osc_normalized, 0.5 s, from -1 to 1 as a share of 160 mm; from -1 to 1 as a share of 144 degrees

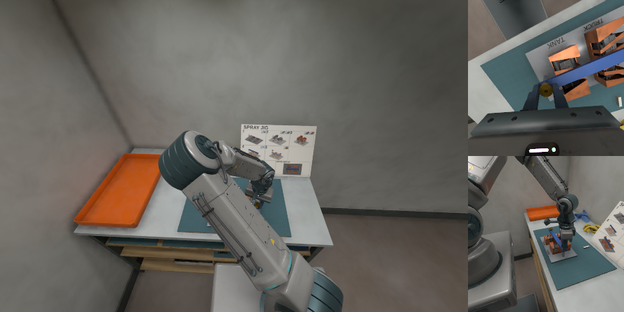R 429 60 894, 0 0 -100, 34 94 0, 26. Base. Camera 6 153 1595, 73 2 -69, 3 -100 0

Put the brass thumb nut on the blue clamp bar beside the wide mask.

[0.000, 0.000, 0.000, 0.000, 0.000, -0.002, 0.25, 0.000, 0.000, 0.000]
